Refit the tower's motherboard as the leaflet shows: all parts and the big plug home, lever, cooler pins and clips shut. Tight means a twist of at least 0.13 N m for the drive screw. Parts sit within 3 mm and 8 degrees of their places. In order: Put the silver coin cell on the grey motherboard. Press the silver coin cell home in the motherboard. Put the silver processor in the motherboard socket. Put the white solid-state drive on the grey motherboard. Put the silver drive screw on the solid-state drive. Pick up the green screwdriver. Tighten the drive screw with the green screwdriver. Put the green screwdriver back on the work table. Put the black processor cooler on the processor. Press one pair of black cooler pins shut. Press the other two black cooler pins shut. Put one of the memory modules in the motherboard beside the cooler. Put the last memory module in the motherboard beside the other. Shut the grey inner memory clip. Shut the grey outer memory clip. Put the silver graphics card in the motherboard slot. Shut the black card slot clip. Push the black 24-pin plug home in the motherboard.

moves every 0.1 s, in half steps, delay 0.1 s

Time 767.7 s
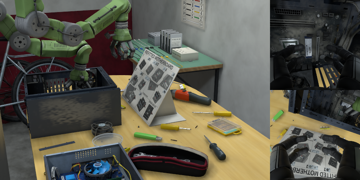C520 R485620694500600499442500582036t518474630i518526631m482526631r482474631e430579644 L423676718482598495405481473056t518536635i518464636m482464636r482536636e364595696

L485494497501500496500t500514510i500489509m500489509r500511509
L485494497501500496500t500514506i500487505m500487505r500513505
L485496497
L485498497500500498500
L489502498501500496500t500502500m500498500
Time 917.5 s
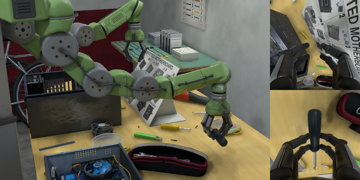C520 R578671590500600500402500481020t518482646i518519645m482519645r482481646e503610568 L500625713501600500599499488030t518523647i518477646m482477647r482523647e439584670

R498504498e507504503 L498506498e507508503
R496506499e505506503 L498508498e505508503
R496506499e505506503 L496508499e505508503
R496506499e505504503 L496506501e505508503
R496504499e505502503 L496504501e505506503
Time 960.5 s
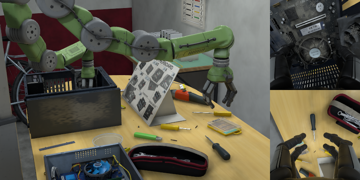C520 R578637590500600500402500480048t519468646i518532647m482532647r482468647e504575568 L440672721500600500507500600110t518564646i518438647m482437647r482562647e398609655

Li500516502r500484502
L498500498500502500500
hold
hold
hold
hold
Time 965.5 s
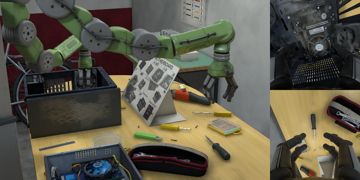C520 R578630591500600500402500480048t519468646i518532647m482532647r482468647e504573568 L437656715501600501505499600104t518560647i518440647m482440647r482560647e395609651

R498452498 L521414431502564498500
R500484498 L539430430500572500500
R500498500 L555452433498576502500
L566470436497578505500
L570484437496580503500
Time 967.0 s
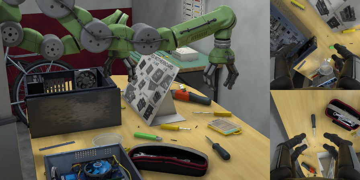C520 R578620590500600500402500480048t519468646i518532647m482532647r482468647e505569568 L484631660499600500585501447104t518560647i518440647m482440647r482560647e413590639

L567496429500578498500
L569496429498578498500
L569494429497576496500
L567494427497576496500
L561494432498572498500
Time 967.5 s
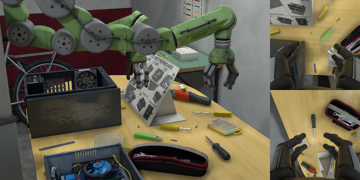C520 R578620590500600500402500480048t519468646i518532647m482532647r482468647e505569568 L503630641499600501527501404104t518560647i518440647m482440647r482560647e428583634

L537496459500544498500
L512496488499514496500
hold
hold
hold
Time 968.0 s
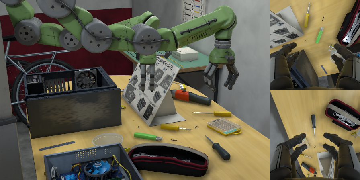C520 R578620590500600501402500480048t519468646i518532647m482532647r482468647e504569568 L512630631499600501492500400104t518560647i518440647m482440647r482560647e436579630

hold
L498500500
hold
L496498503
hold
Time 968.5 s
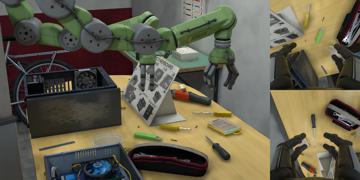C520 R578620590500600501402500480048t519468646i518532647m482532647r482468647e505569568 L512630631500600500493500400104t518560647i518440647m482440647r482560647e435579630

hold
hold
Lt500501500i500499500m500499500r500501500
Lt500504500i500495500m500496500r500504500
Lt500509501i500490501m500491501r500509501
Lt500509501i500488500m500488500r500512500
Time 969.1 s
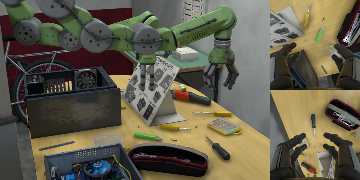C520 R578620590500600501402500480048t519468646i518532647m482532647r482468647e505569568 L512630631500600500493500400105t518561647i518440647m482440647r482560647e435579631

Lt500509500i500491500m500490500r500510500
Lm500495499
hold
hold
hold
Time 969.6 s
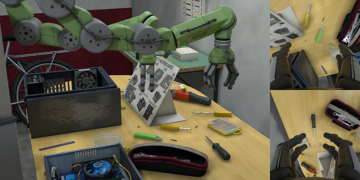C520 R578620590500600501402500480048t519468646i518532647m482532647r482468647e505569568 L512630631500600500493500400126t518574647i518426647m482426647r482574647e435579631

B500502500
B500508501
B499517502
B498526503
B498535504
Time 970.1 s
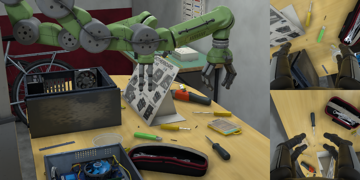C520 R576620594499600501402500480048t519468646i518532647m482532647r482468647e502569571 L510630635499600501493501400126t518574647i518426647m482426646r482574647e433579634

B498543505
B497549505
B496555506
B496560506
B496564507
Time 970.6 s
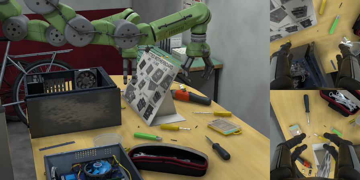C520 R559620620500600501402500478048t519468646i518532647m482532647r482468647e488569593 L492630659500600500495500400126t518574647i518426647m482426646r482574647e417580654

B496566508
R494496501 B496568508
B496568507
B496568507
B496565508
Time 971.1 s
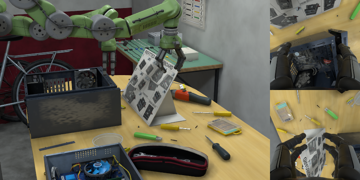C520 R535620654500600500403500475048t519468646i518532647m482532647r482468647e465569624 L467630691500600500498500400126t518574647i518426647m482426646r482574647e393579683

B496561507
B496557506
B497552505
B497545505
B498537505
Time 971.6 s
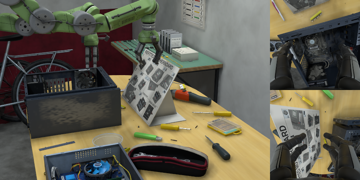C520 R514619682500600500404500473048t519468646i518532647m482532647r482468647e444569652 L445630718500600500500500400126t518574647i518426647m482426646r482574647e371579709

B498529504
B499521502
B499512501
B500505500
B502505496
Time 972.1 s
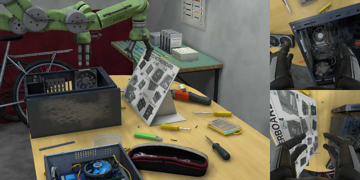C520 R505619693500600500404500472048t519468646i518532647m482532647r482468647e435569664 L436630729500600500501500400126t518574647i518426647m482426646r482574647e360579720

B504512491
B507520486
B509528482
B511535478
B513541474
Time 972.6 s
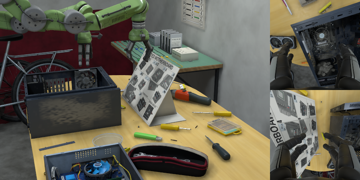C520 R504620693500600501403500477048t519468646i518532647m482532647r482468647e432569668 L436630732500600501497501400126t518574647i518426647m482426646r482574647e360580727

B516547469
B517552466
B519555463
B521559460
B522562458
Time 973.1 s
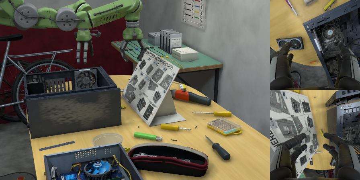C520 R497620698500600501401500489048t519468646i518532647m482532647r482468647e423569681 L435630745500600500484500401126t518574647i518426647m482426646r482574647e358579749

B522565457
B523567456
B523567456
B523566456
B523565457
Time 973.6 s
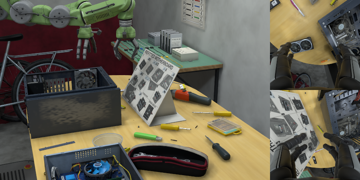C520 R489620706500600500400500506048t519468646i518532647m482532647r482468647e413569701 L435630762500600500468500405126t518574647i518426647m482426646r482574647e361579778

B522564457
B521561459
B520557462
B518553465
B516548468
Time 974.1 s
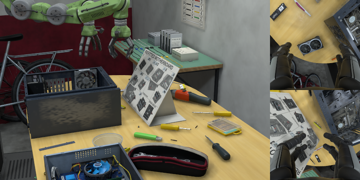C520 R483620713500600500402500521048t519468646i518532647m482532647r482468647e407569720 L439630777500600500453500411126t518574647i518426647m482426646r482574647e368579804

B514542472
B512536476
B509529481
B507522485
B505515490
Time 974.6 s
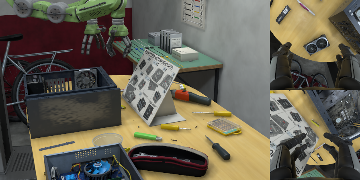C520 R480620718500600500405500530048t519468646i518532647m482532647r482468647e405569733 L442630786500600500445500416126t518574647i518426647m482426646r482574647e374579821

B502508495
B502504497
B505506494
B509512488
B514518482
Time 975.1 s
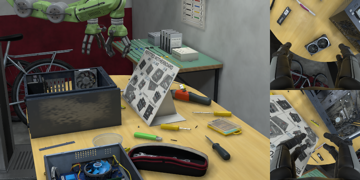C520 R479620717500600501406500533048t519468646i518532647m482532647r482468647e405569736 L443630786500600501443501418126t518574647i518426647m482426646r482574647e377579825

B519524476
B524530470
B528535465
B532539460
B535542456
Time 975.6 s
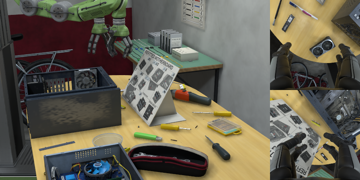C520 R482620717500600500410500543048t519468646i518532647m482532647r482468647e409569742 L453630789500600500435500424126t518574647i518426647m482426646r482574647e389579833

B538546453
B541549450
B543551447
B544553445
B545554444
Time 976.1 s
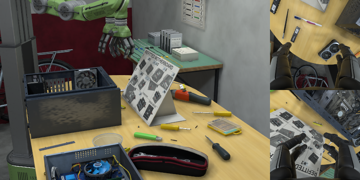C520 R484620713500600501419500559048t519468646i518532647m482532647r482468647e418569751 L470630789500600500421500438126t518574647i518426647m482426646r482574647e415579844

B546554444
B545554444
B545553445
B544552446
B541549449
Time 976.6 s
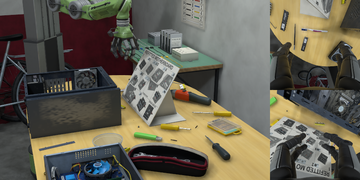C520 R487620708500600500434500575048t519468646i518532647m482532647r482468647e429569759 L489630786500600500410500456126t518574647i518426647m482426646r482574647e447579851

B538547452
B536543456
B533540459
B528535464
B524530469
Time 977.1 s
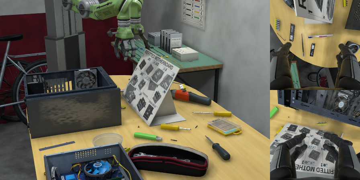C520 R488620704500600500448500585048t519468646i518532647m482532647r482468647e440569765 L504630780500600500404500472126t518574647i518426647m482426646r482574647e474579852

B520525475
B515520480
B510513486
B506507493
hold
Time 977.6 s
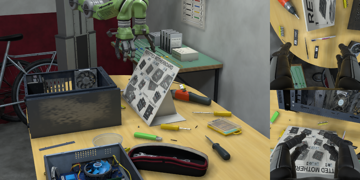C520 R488620702500600500454500589048t519468646i518532647m482532647r482468647e446569767 L510630777500600500402500480126t518574647i518426647m482426646r482574647e487579850

hold
hold
hold
hold
hold
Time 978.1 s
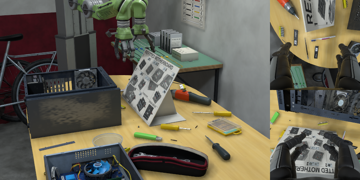C520 R487620702501600500455500589048t519468646i518532647m482532647r482468647e446569766 L509630776500600500402500480126t518574647i518426647m482426646r482574647e488579850

hold
hold
hold
L491520520t500498500i500502500m500503500r500497500
L486540539t500492500i500508500m500508500r500492500
